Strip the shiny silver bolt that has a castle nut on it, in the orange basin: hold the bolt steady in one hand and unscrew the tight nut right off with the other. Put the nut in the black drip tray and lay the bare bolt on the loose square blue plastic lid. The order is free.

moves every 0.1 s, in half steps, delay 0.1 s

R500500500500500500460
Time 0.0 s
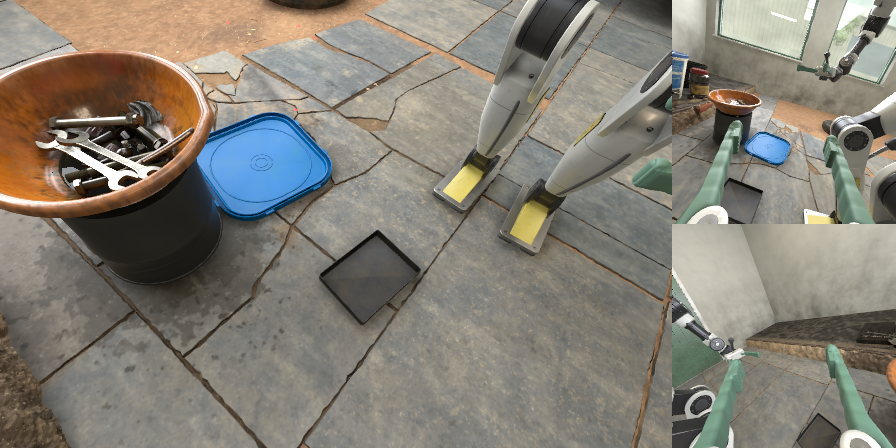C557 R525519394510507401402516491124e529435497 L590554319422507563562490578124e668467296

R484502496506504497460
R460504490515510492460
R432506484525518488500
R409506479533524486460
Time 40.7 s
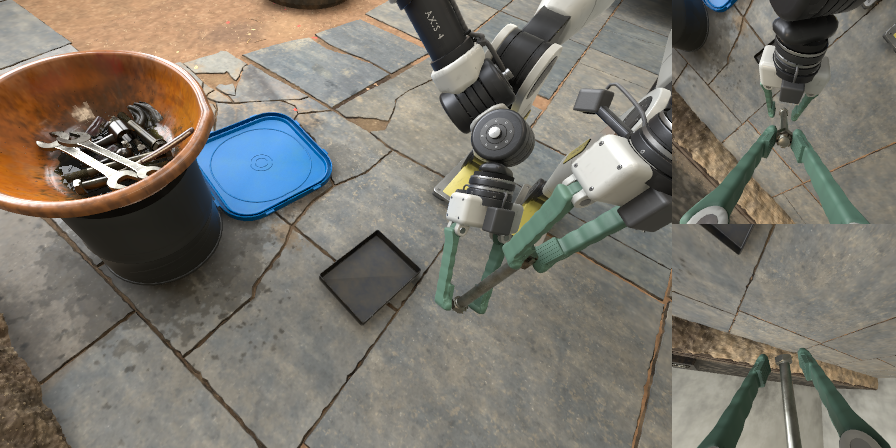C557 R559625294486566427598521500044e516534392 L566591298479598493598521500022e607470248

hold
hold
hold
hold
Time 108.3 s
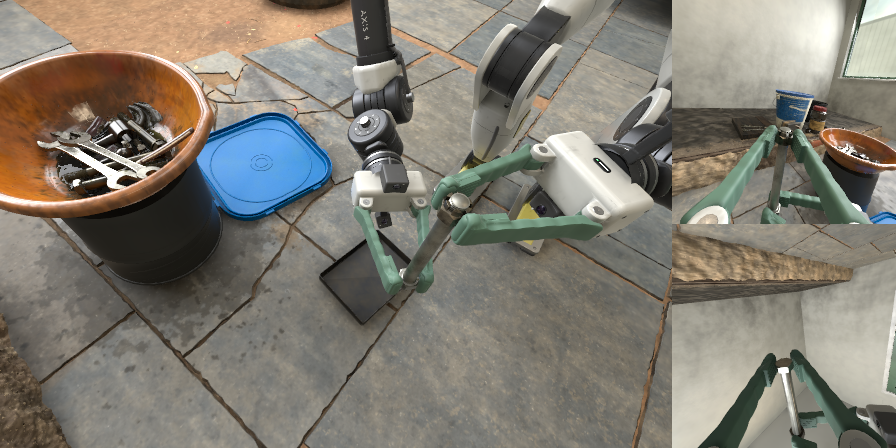C557 R529593288508496400600501508021e509534404 L529557291405497470470502595022e664535282

hold
hold
hold
hold
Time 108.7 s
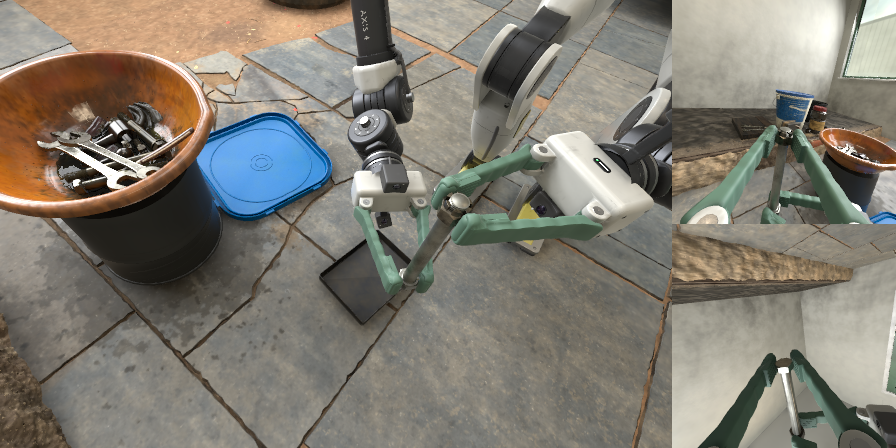C557 R529593288508496400600501508021e509534404 L529557291405497470470502595022e664535282

hold
hold
hold
hold
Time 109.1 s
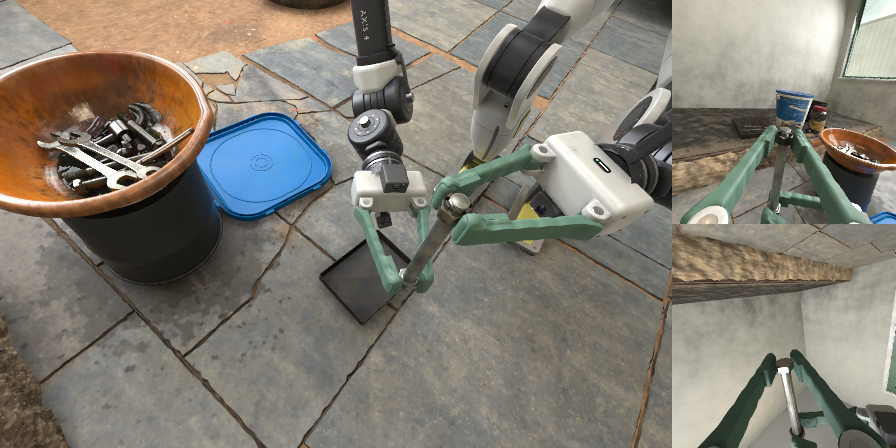C557 R529593288508496400600501508021e509534404 L529557291405497470470502595022e664535282

hold
hold
hold
hold
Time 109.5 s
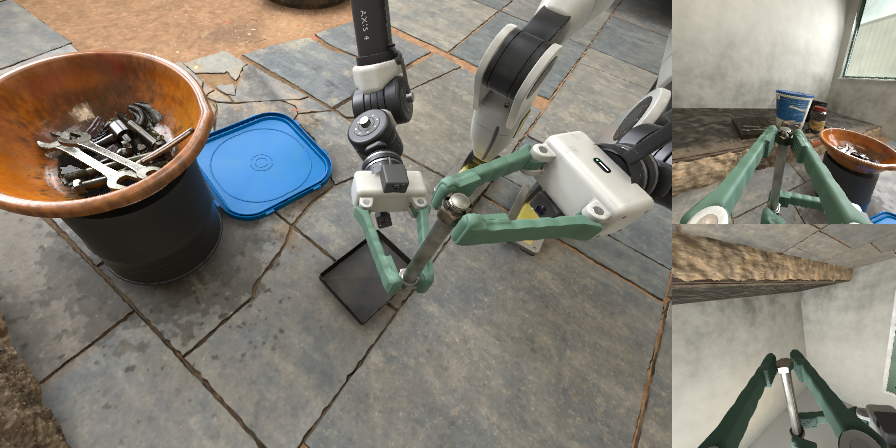C557 R529593288508496400600501508021e509534404 L529557291405497470470502595022e664535282

hold
hold
hold
hold
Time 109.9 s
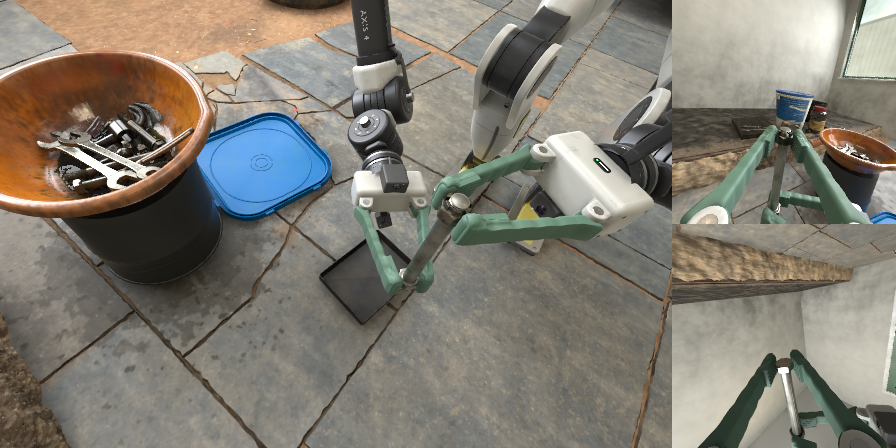C557 R529593288508496400600501508021e509534404 L529557291405497470470502595022e664535282

hold
hold
hold
hold
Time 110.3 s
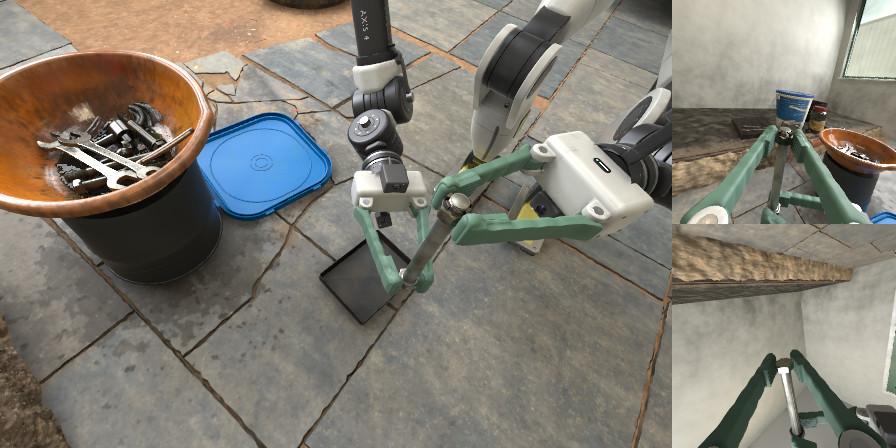C557 R529593288508496400600501508021e509534404 L529557291405497470470502595022e664535282

hold
hold
hold
hold
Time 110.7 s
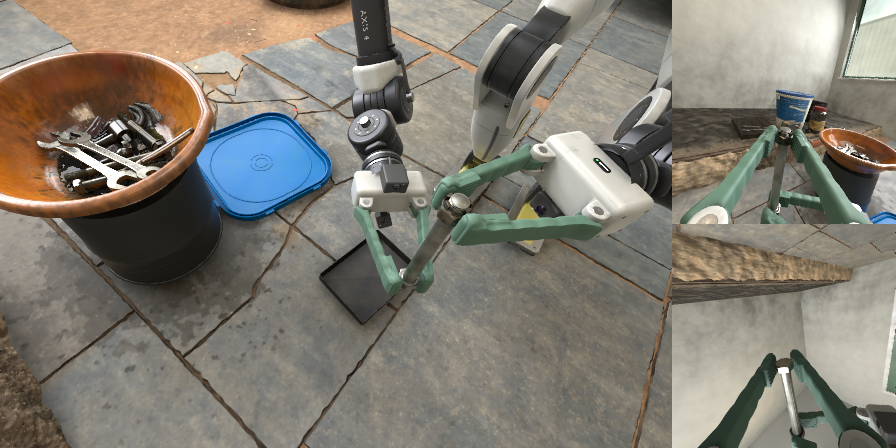C557 R529593288508496400600501508021e509534404 L529557291405497470470502595022e664535282

hold
hold
hold
hold
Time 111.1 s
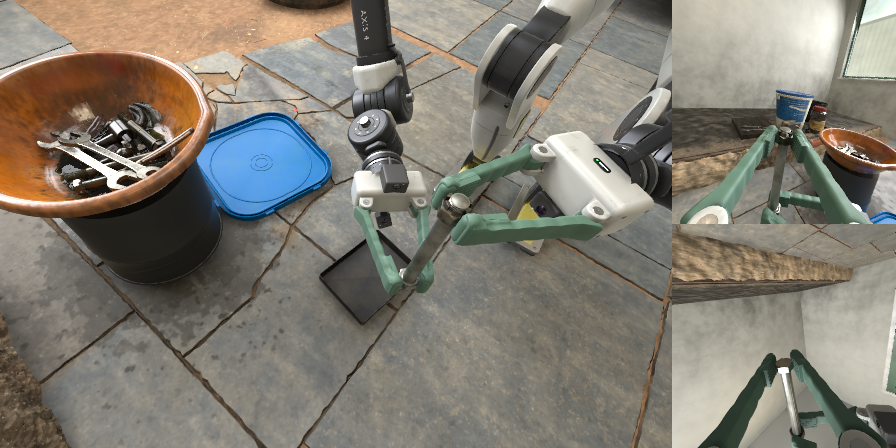C557 R529593288508496400600501508021e509534404 L529557291405497470470502595022e664535282

hold
hold
hold
hold
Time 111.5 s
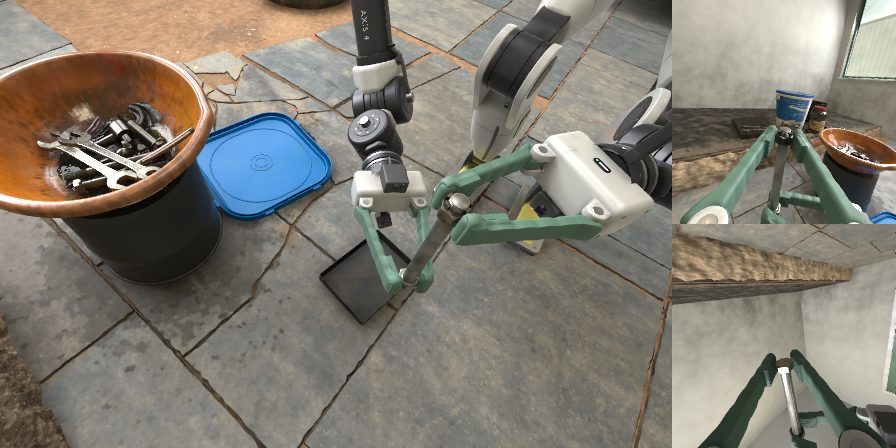C557 R529593288508496400600501508021e509534404 L529557291405497470470502595022e664535282

hold
hold
hold
hold
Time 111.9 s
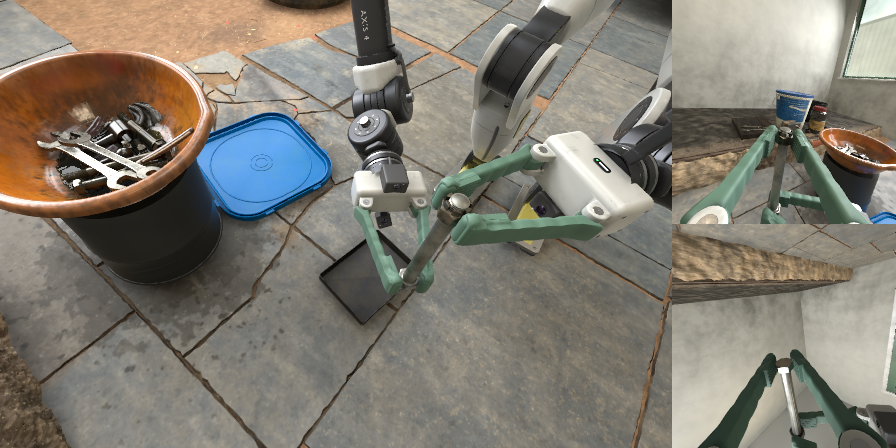C557 R529593288508496400600501508021e509534404 L529557291405497470470502595022e664535282

hold
hold
hold
hold
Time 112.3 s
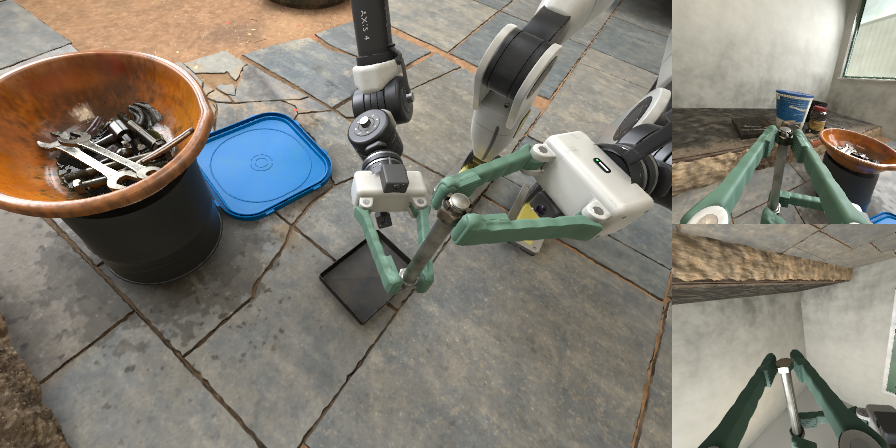C557 R529593288508496400600501508021e509534404 L529557291405497470470502595022e664535282

hold
hold
hold
hold
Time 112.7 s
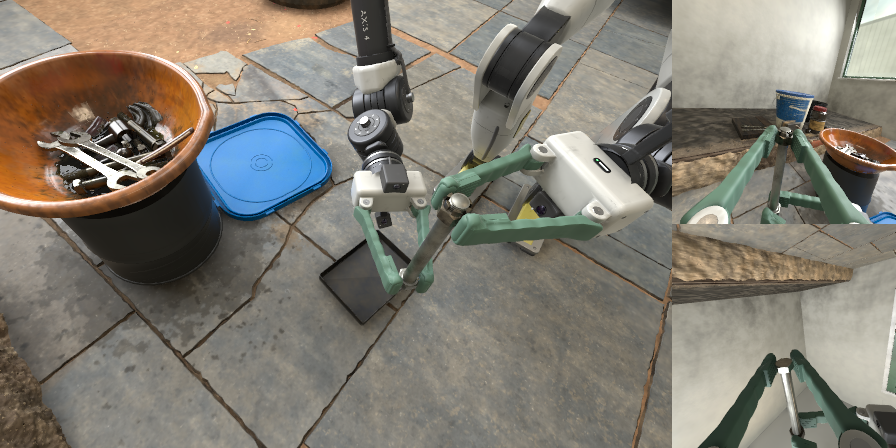C557 R529593288508496400600501508021e509534404 L529557291405497470470502595022e664535282

hold
hold
hold
hold
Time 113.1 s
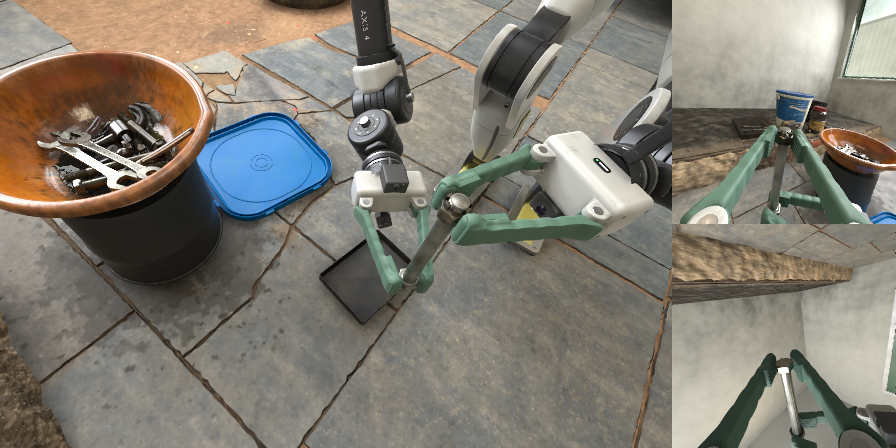C557 R529593288508496400600501508021e509534404 L529557291405497470470502595022e664535282

hold
hold
hold
hold
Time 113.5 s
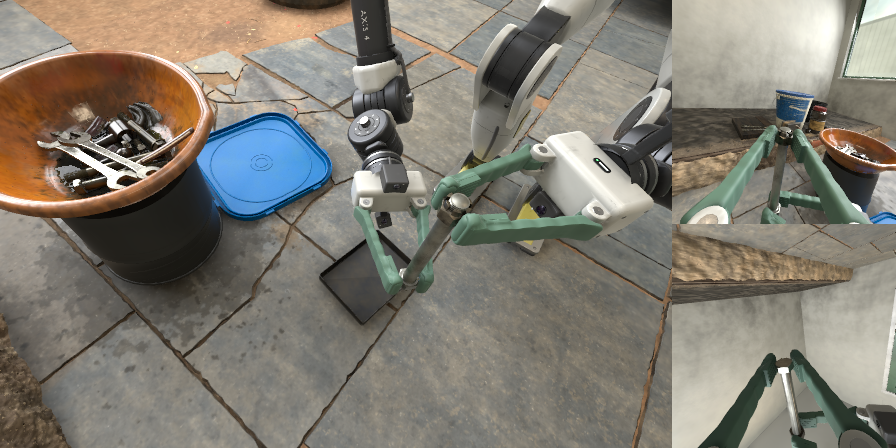C557 R529593288508496400600501508021e509534404 L529557291405497470470502595022e664535282

hold
hold
hold
hold
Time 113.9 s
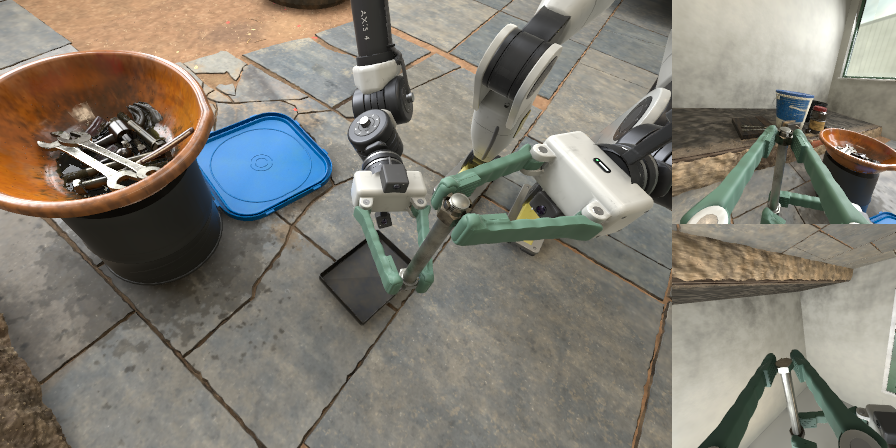C557 R529593288508496400600501508021e509534404 L529557291405497470470502595022e664535282

hold
hold
hold
hold
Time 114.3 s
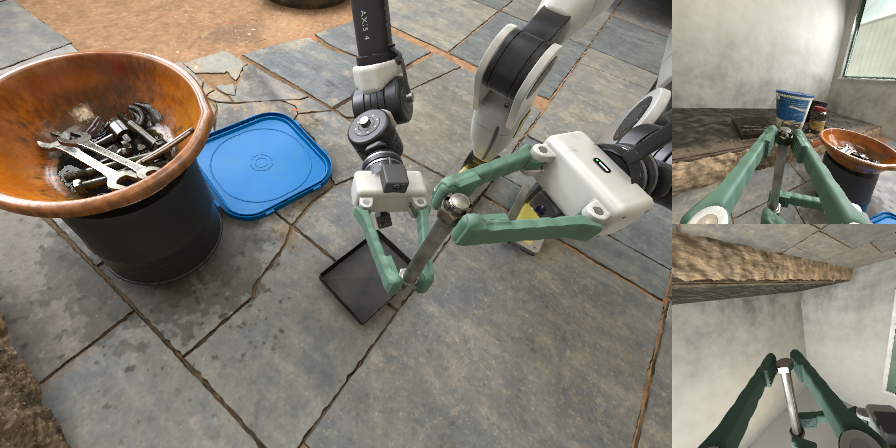C557 R529593288508496400600501508021e509534404 L529557291405497470470502595022e664535282

hold
hold
hold
hold
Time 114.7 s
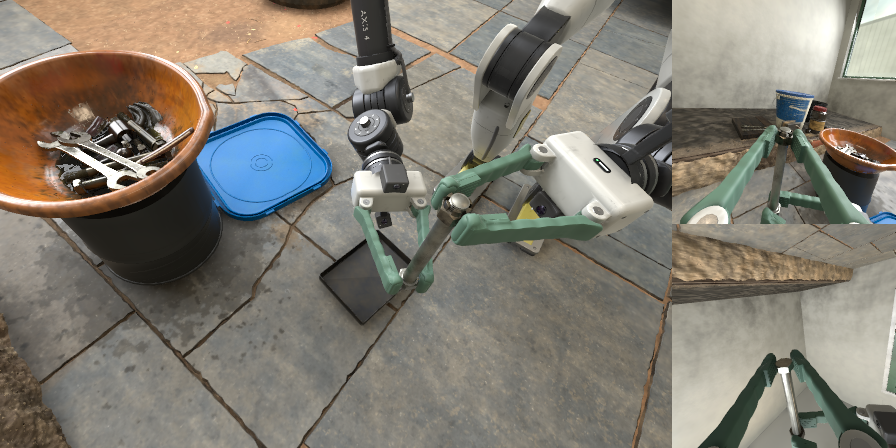C557 R529593288508496400600501508021e509534404 L529557291405497470470502595022e664535282

hold
hold
hold
hold
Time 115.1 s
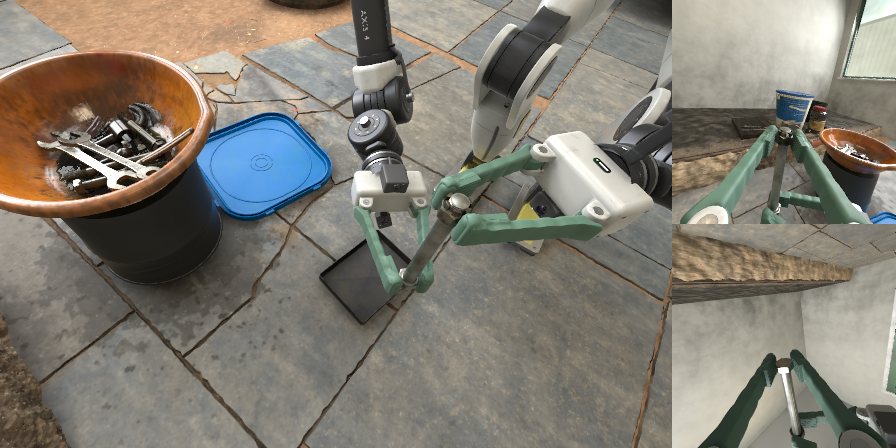C557 R529593288508496400600501508021e509534404 L529557291405497470470502595022e664535282

hold
hold
hold
hold
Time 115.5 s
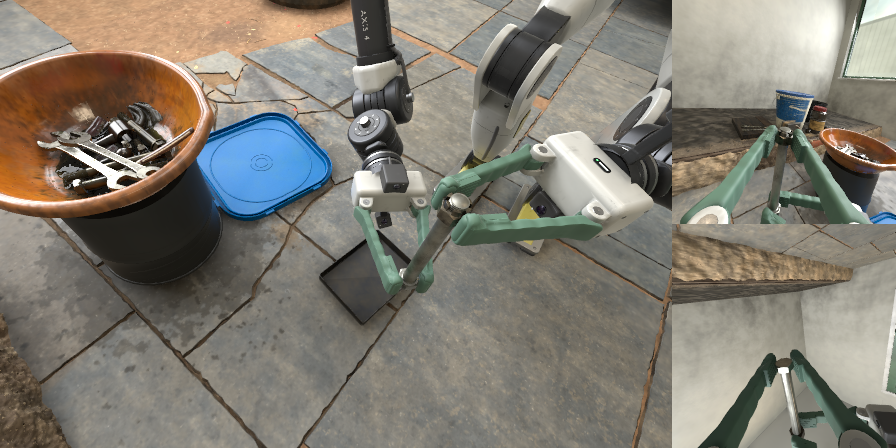C557 R529593288508496400600501508021e509534404 L529557291405497470470502595022e664535282

hold
hold
hold
hold
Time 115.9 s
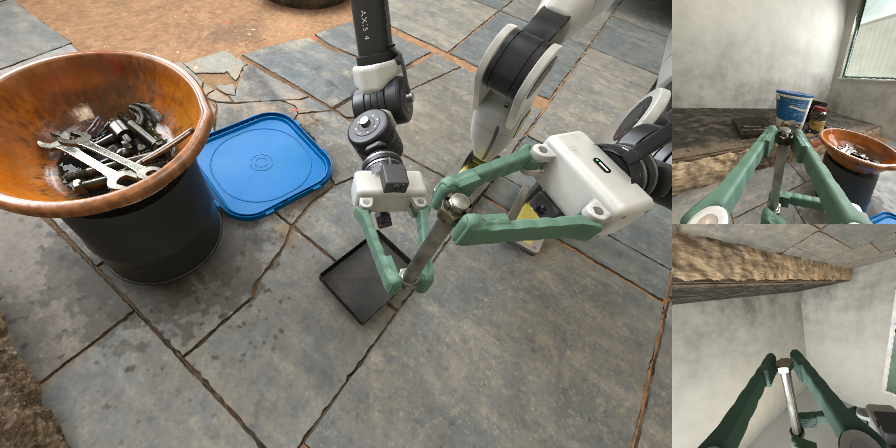C557 R529593288508496400600501508021e509534404 L529557291405497470470502595022e664535282

hold
hold
hold
hold
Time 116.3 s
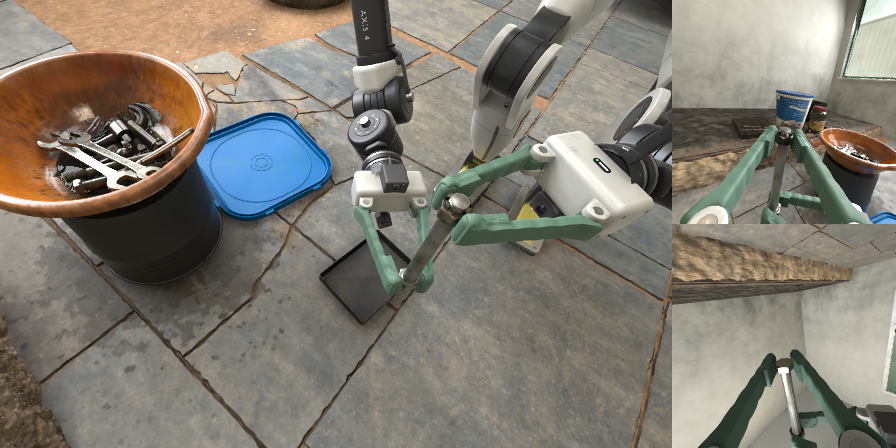C557 R529593288508496400600501508021e509534404 L529557291405497470470502595022e664535282

hold
hold
hold
hold
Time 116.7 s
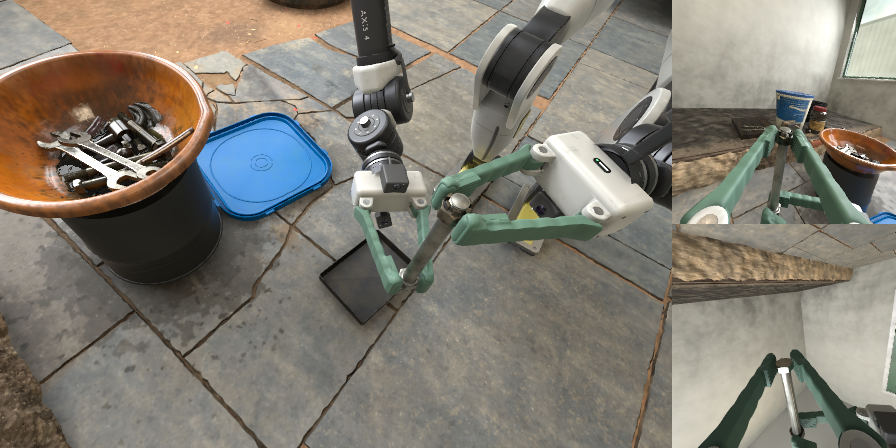C557 R529593288508496400600501508021e509534404 L529557291405497470470502595022e664535282

hold
hold
hold
hold
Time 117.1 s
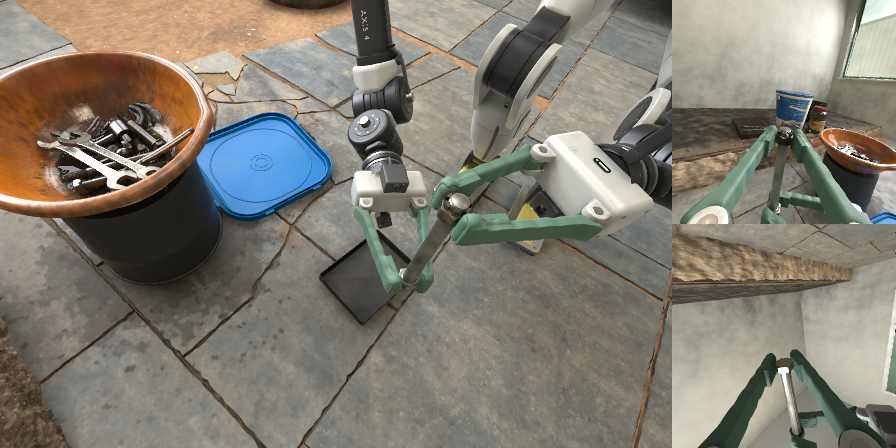C557 R529593288508496400600501508021e509534404 L529557291405497470470502595022e664535282

hold
hold
hold
hold
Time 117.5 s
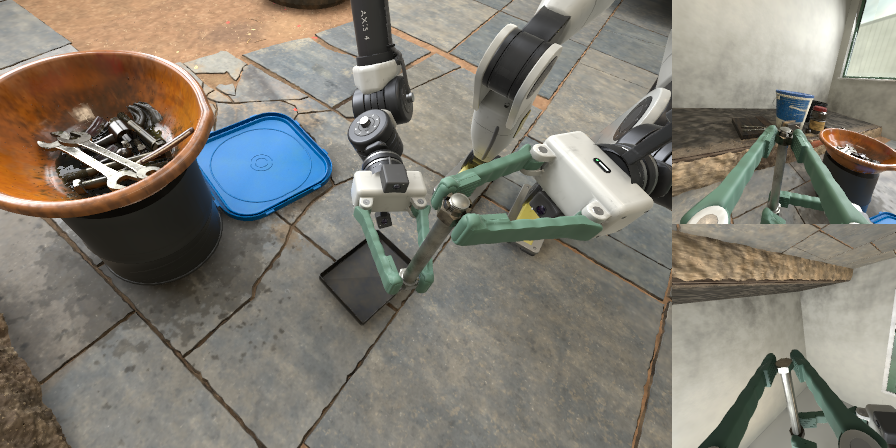C557 R529593288508496400600501508021e509534404 L529557291405497470470502595022e664535282

hold
hold
hold
hold
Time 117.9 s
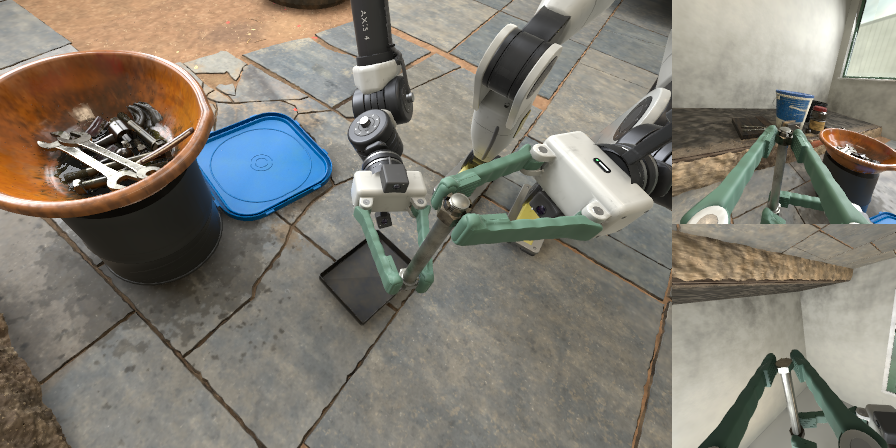C557 R529593288508496400600501508021e509534404 L529557291405497470470502595022e664535282

hold
hold
hold
hold
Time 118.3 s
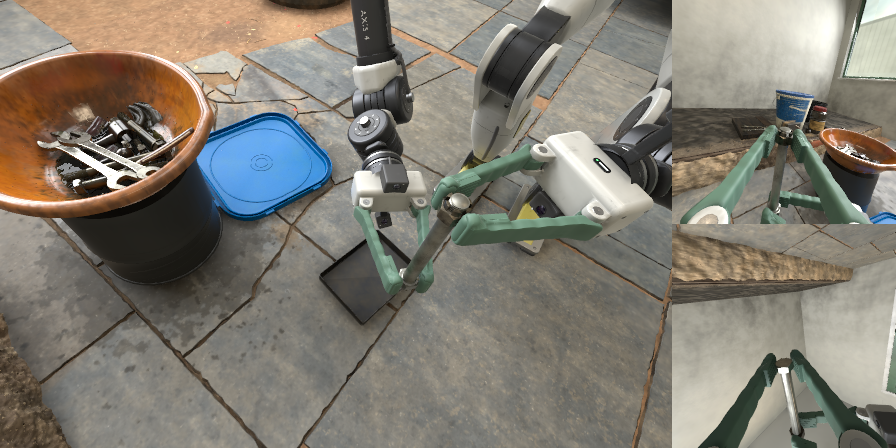C557 R529593288508496400600501508021e509534404 L529557291405497470470502595022e664535282

hold
hold
hold
hold
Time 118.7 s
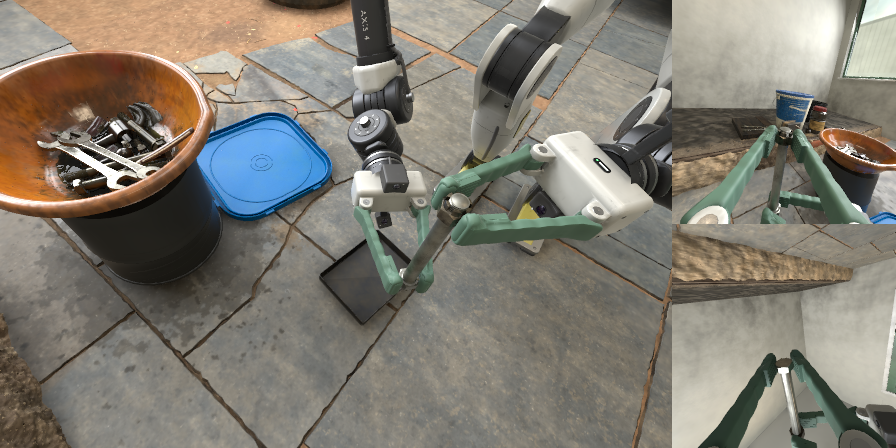C557 R529593288508496400600501508021e509534404 L529557291405497470470502595022e664535282

hold
hold
hold
hold
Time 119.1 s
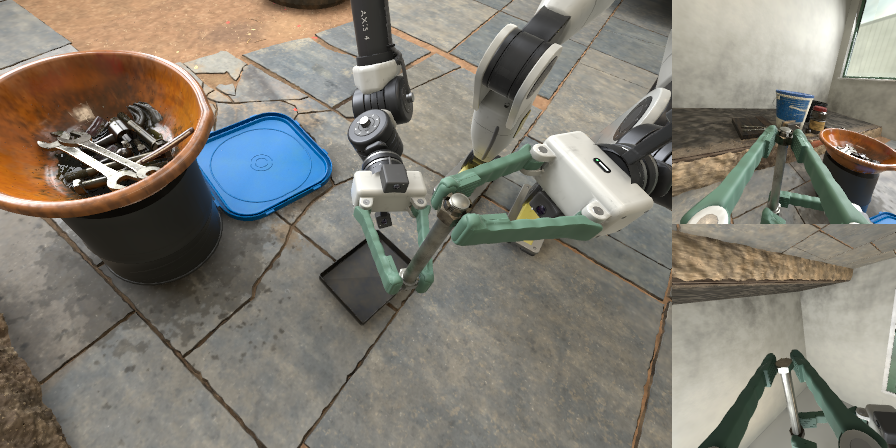C557 R529593288508496400600501508021e509534404 L529557291405497470470502595022e664535282

hold
hold
hold
hold
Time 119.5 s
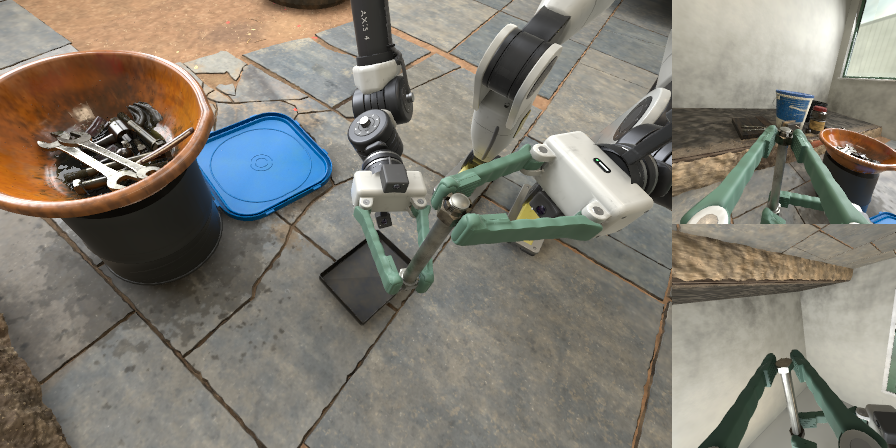C557 R529593288508496400600501508021e509534404 L529557291405497470470502595022e664535282

hold
hold
hold
hold
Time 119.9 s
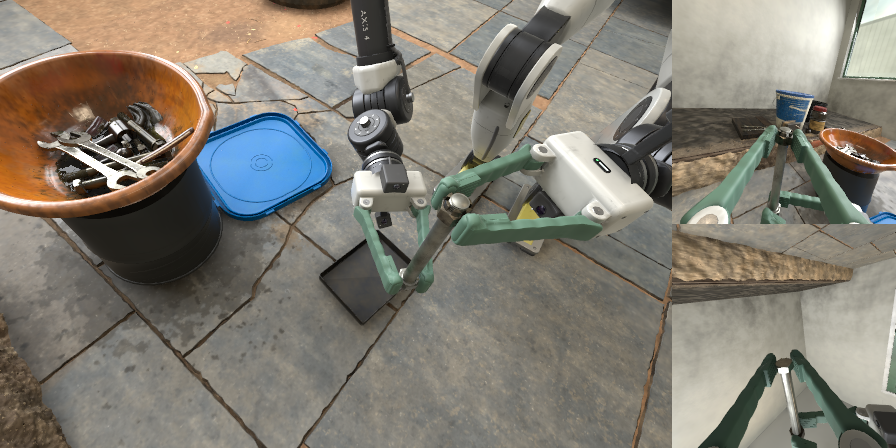C557 R529593288508496400600501508021e509534404 L529557291405497470470502595022e664535282

hold
hold
hold
hold
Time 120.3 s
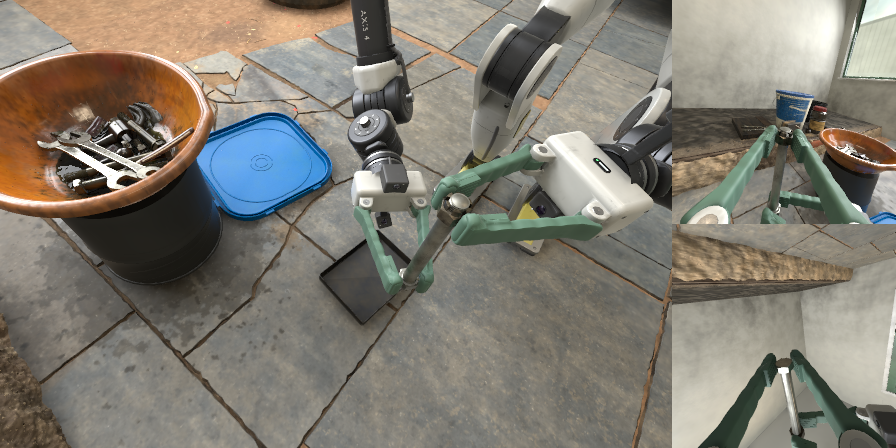C557 R529593288508496400600501508021e509534404 L529557291405497470470502595022e664535282

hold
hold
hold
hold
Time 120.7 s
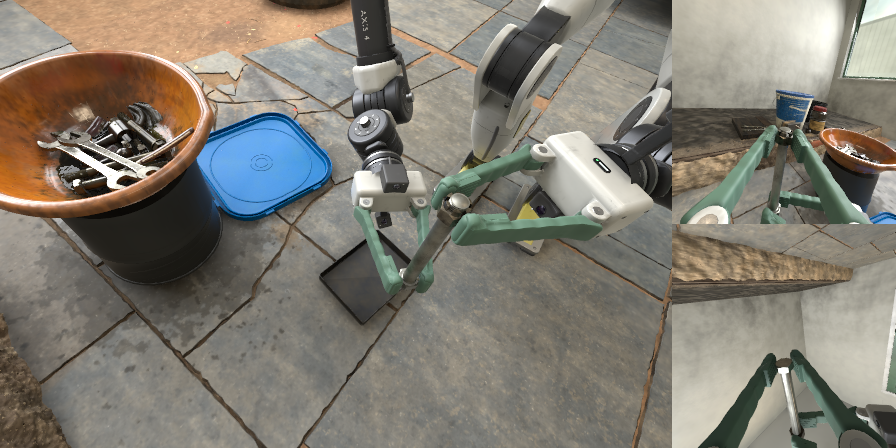C557 R529593288508496400600501508021e509534404 L529557291405497470470502595022e664535282

hold
hold
hold
hold
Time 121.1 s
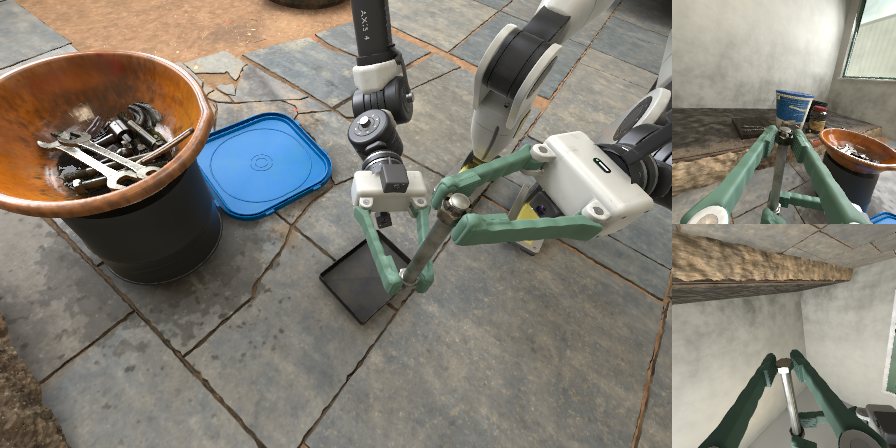C557 R529593288508496400600501508021e509534404 L529557291405497470470502595022e664535282

hold
hold
hold
hold
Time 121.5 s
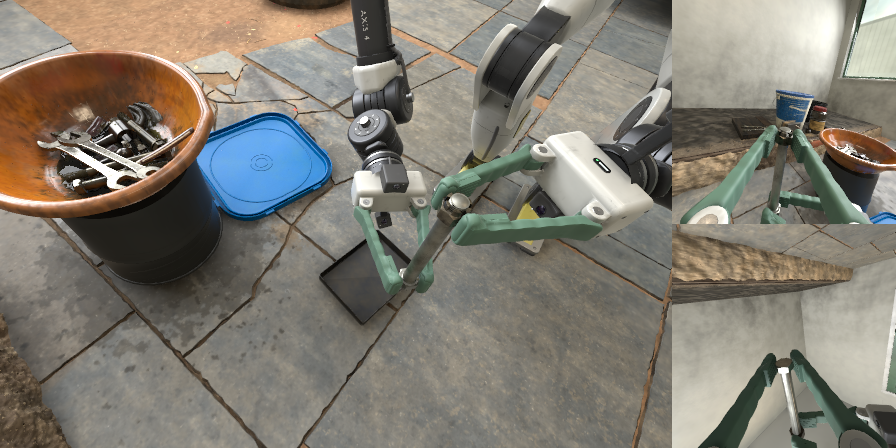C557 R529593288508496400600501508021e509534404 L529557291405497470470502595022e664535282

hold
hold
hold
hold
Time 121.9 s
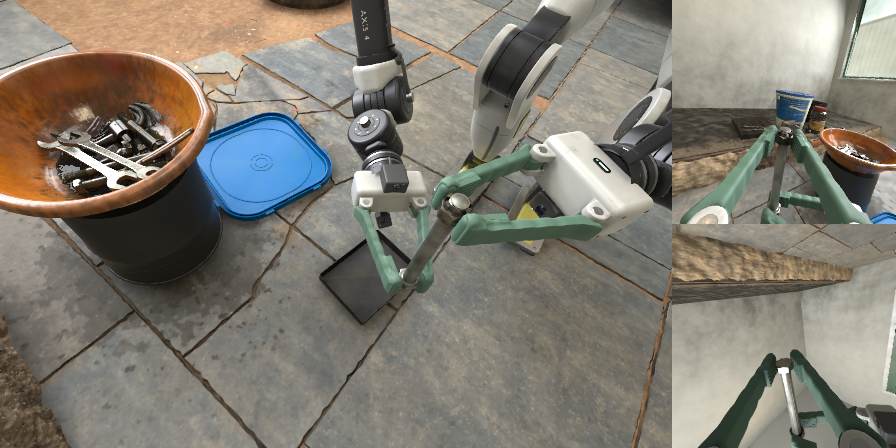C557 R529593288508496400600501508021e509534404 L529557291405497470470502595022e664535282

hold
hold
hold
hold
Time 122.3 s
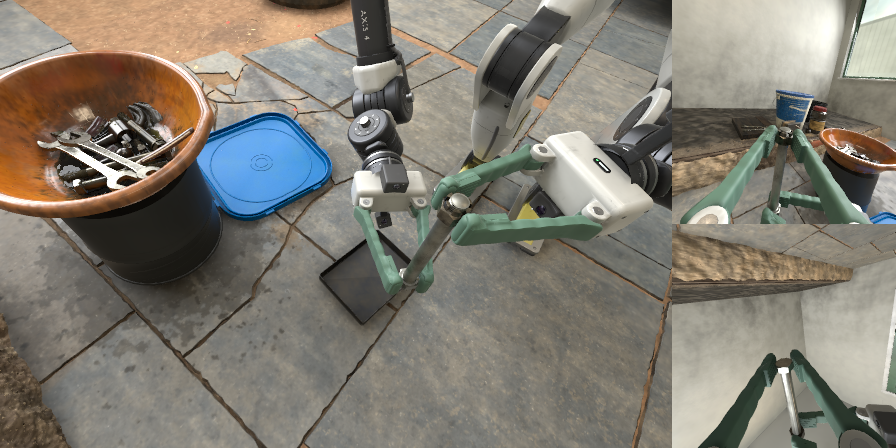C557 R529593288508496400600501508021e509534404 L529557291405497470470502595022e664535282

hold
hold
hold
hold
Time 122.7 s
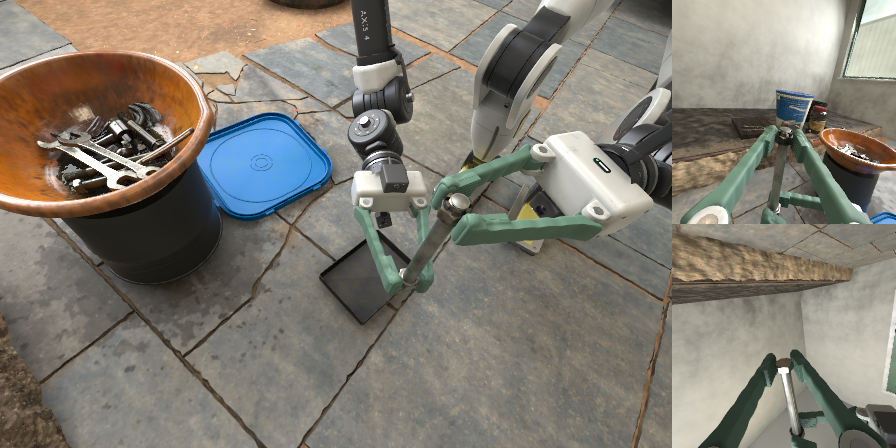C557 R529593288508496400600501508021e509534404 L529557291405497470470502595022e664535282

hold
hold
hold
hold
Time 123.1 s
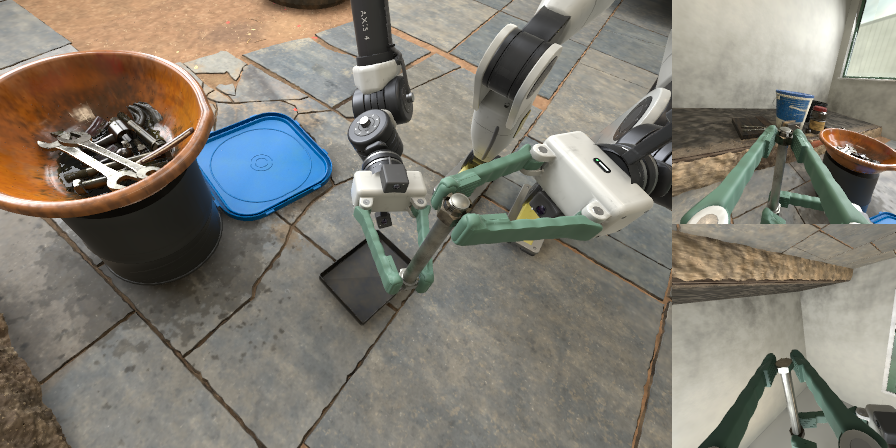C557 R529593288508496400600501508021e509534404 L529557291405497470470502595022e664535282

hold
hold
hold
hold
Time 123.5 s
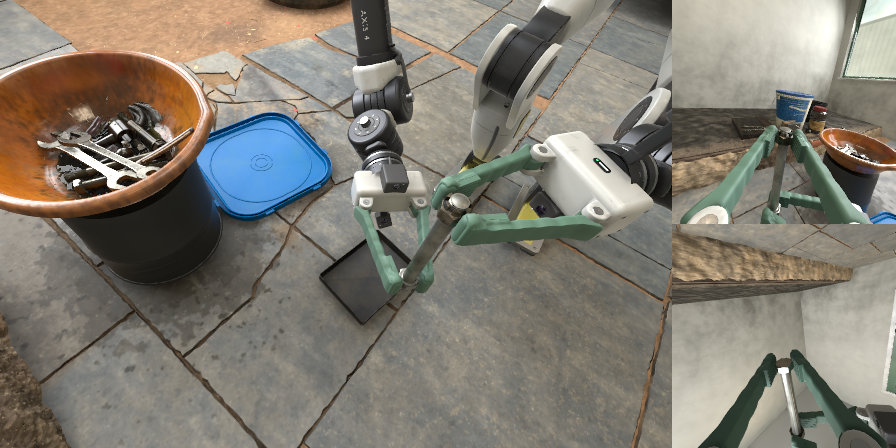C557 R529593288508496400600501508021e509534404 L529557291405497470470502595022e664535282

hold
hold
hold
hold
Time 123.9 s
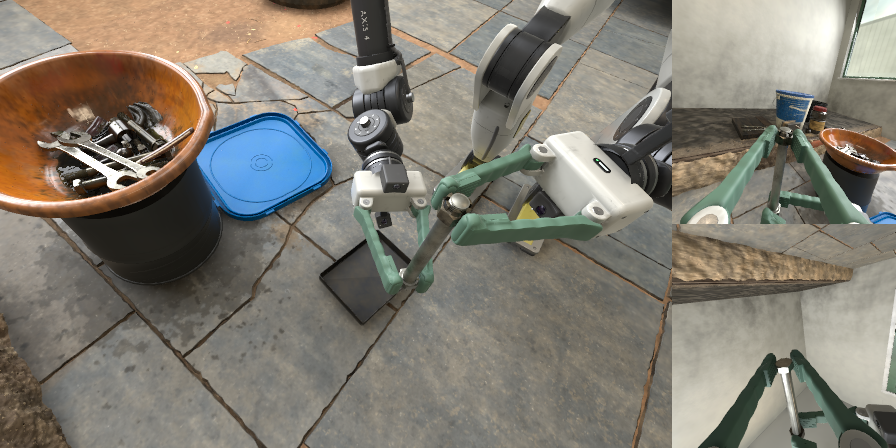C557 R529593288508496400600501508021e509534404 L529557291405497470470502595022e664535282

hold
hold
hold
hold
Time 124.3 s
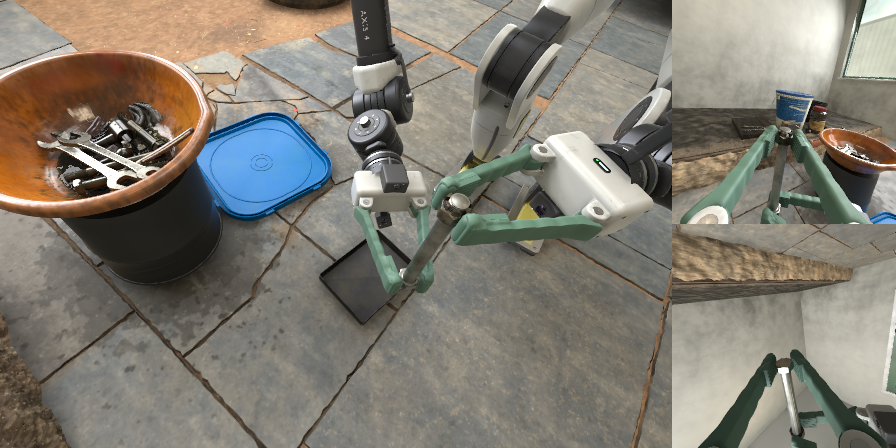C557 R529593288508496400600501508021e509534404 L529557291405497470470502595022e664535282

hold
hold
hold
hold
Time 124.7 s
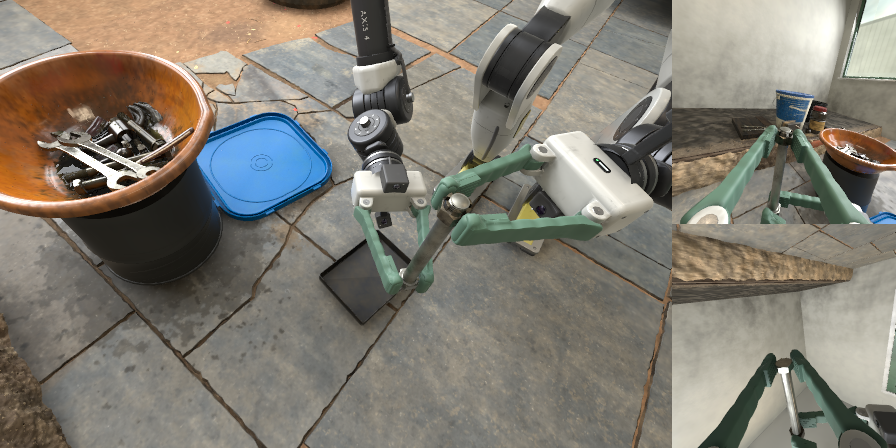C557 R529593288508496400600501508021e509534404 L529557291405497470470502595022e664535282

hold
hold
hold
hold
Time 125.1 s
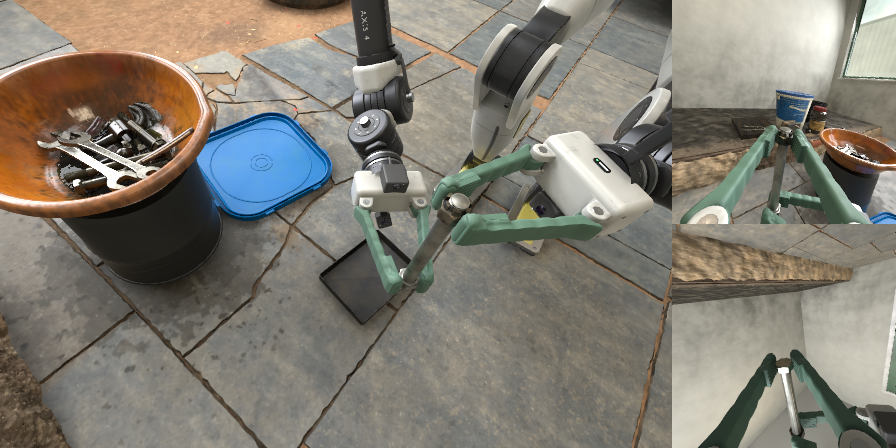C557 R529593288508496400600501508021e509534404 L529557291405497470470502595022e664535282

hold
hold
hold
hold
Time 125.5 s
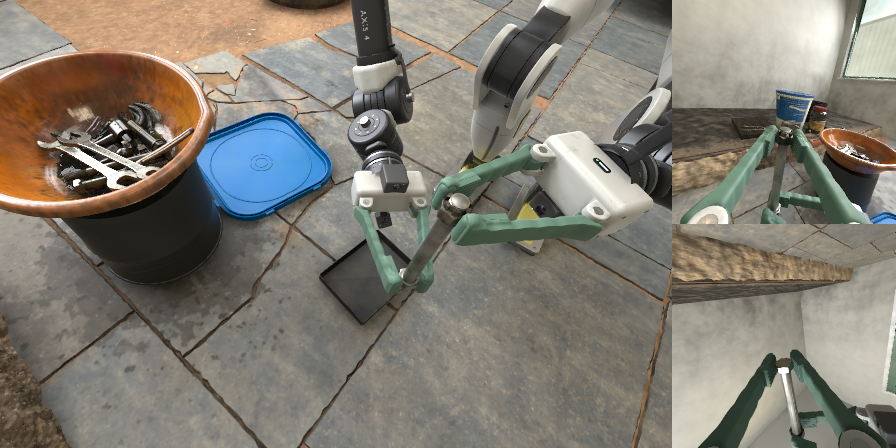C557 R529593288508496400600501508021e509534404 L529557291405497470470502595022e664535282

hold
hold
hold
hold
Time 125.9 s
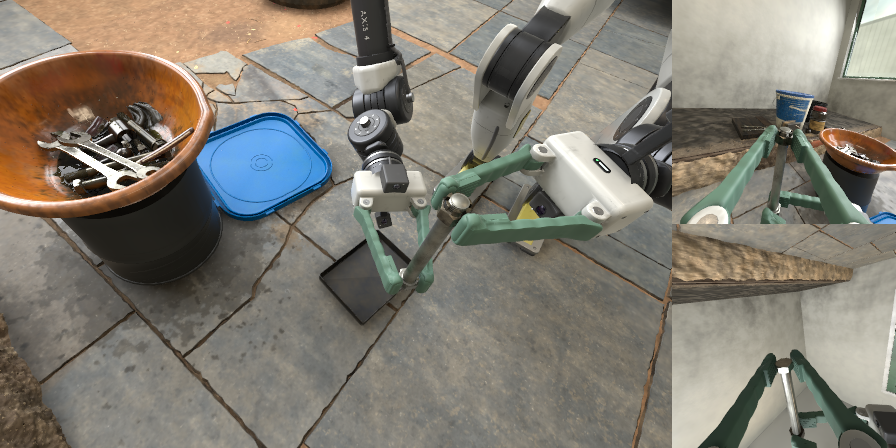C557 R529593288508496400600501508021e509534404 L529557291405497470470502595022e664535282

hold
hold
hold
hold
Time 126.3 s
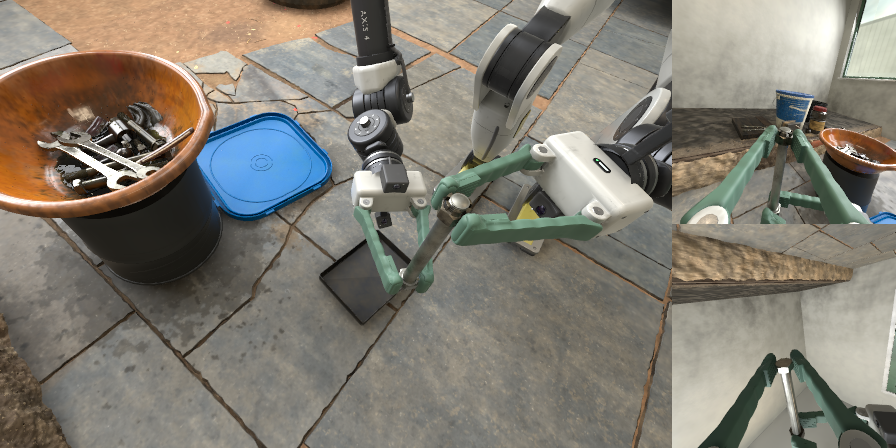C557 R529593288508496400600501508021e509534404 L529557291405497470470502595022e664535282

hold
hold
hold
hold
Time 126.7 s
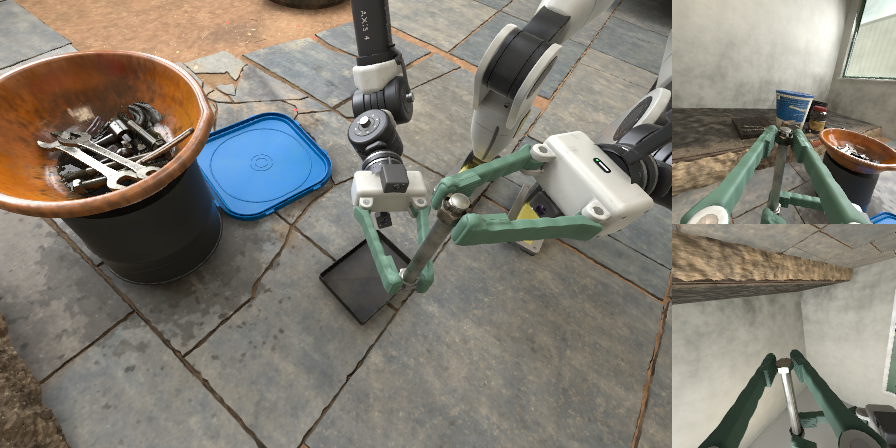C557 R529593288508496400600501508021e509534404 L529557291405497470470502595022e664535282

hold
hold
hold
hold
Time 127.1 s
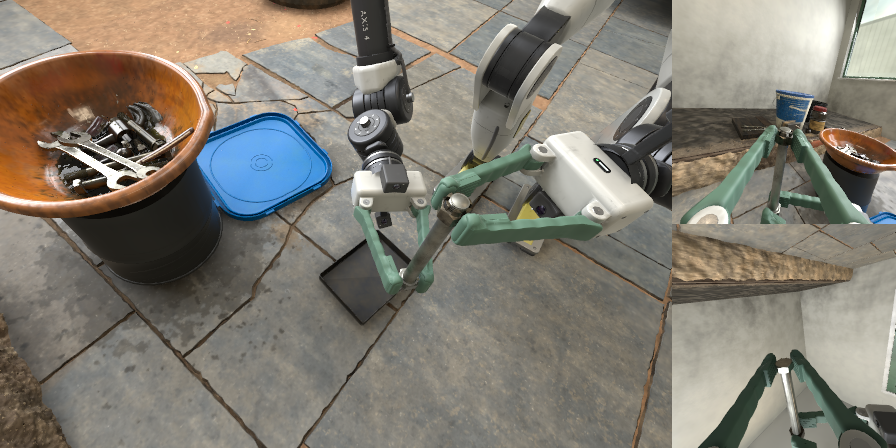C557 R529593288508496400600501508021e509534404 L529557291405497470470502595022e664535282

hold
hold
hold
hold
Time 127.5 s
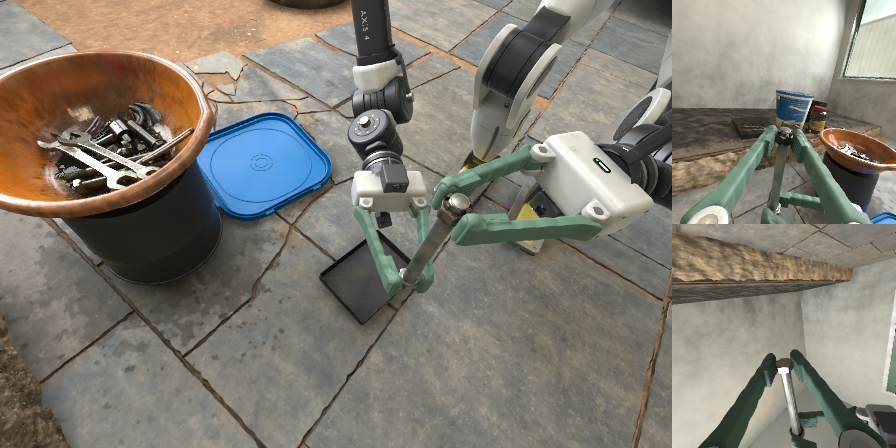C557 R529593288508496400600501508021e509534404 L529557291405497470470502595022e664535282

hold
hold
hold
hold
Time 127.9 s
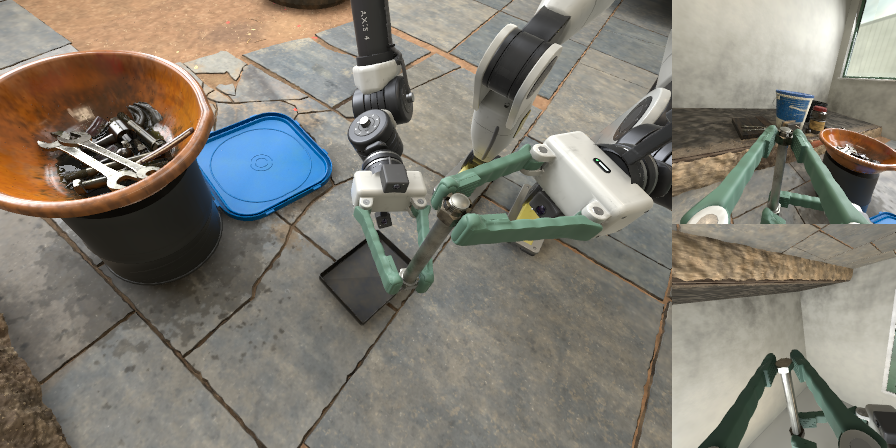C557 R529593288508496400600501508021e509534404 L529557291405497470470502595022e664535282

hold
hold
hold
hold
